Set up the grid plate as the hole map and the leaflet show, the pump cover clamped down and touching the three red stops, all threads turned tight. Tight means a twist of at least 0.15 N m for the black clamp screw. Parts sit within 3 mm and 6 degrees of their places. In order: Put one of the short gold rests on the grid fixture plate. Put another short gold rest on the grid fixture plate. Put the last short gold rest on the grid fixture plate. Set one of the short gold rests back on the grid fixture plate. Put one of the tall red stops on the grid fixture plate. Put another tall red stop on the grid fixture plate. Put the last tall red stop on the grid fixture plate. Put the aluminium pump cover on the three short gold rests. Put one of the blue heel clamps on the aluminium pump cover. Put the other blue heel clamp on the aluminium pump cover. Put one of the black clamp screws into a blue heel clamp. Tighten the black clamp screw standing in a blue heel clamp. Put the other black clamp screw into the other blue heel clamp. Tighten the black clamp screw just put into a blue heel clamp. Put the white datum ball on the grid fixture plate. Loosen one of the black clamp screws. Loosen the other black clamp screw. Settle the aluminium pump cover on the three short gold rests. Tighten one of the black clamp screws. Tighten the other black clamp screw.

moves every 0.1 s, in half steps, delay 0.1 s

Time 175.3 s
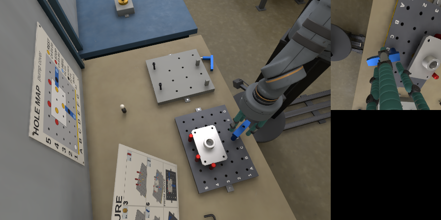C562 R560665321497600497474496404052e589543346

R500508500
hold
hold
R500500500500500500460
R500500500500500500460
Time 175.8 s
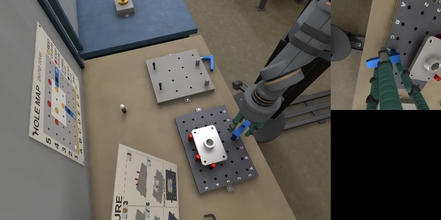C562 R560667321497600497474496404052e588544345

R500500500500500500460
R500500500500500500460
R500500500500500500460
hold
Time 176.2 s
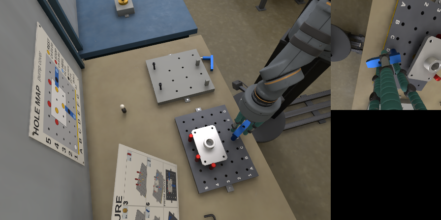C562 R560667321497600497474496404034e588544345

hold
hold
hold
hold
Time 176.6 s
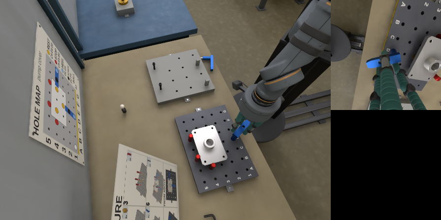C562 R560667321497600497474496404033e588544345

R498496497505500496500
R496490495507504492500
R501492494503520495500
R505496493502536499500
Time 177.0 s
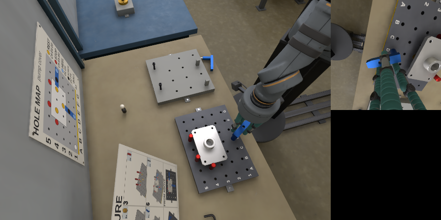C562 R560666321500600500472500404032e587545345

R509498493500550500500
R510498490500558500500
R509500488500564500500
R506500485500570500500
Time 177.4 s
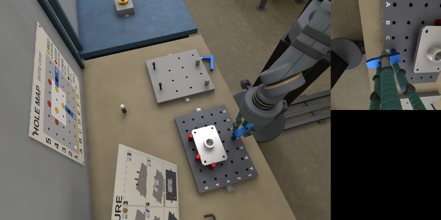C562 R562665319500600500441500419032e589545343

R505500483500576500500
R504500482498580501500
R501500482498582501500
R497498480497586500500
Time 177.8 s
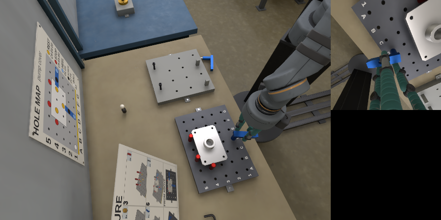C562 R563665316500600500407500463032e591547341

R492500481497590500500
R490500480498590501500
R486500483500592503500
R485500484498592501500
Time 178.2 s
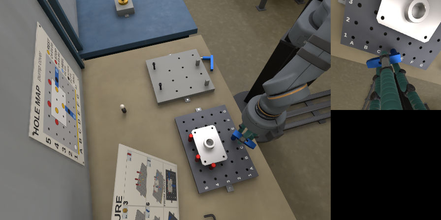C562 R562665311501600500404501528032e592549338

R481498489497592502500
R481498492498592501500
R479498496498590501500
R479500499500588503500
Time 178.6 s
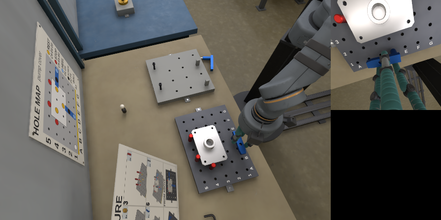C562 R558665309500600499444501583032e591552337

R480500500500586503500
R481500505501582502500e500516497
R482500506498576501500e500514500
R485500510498572501500
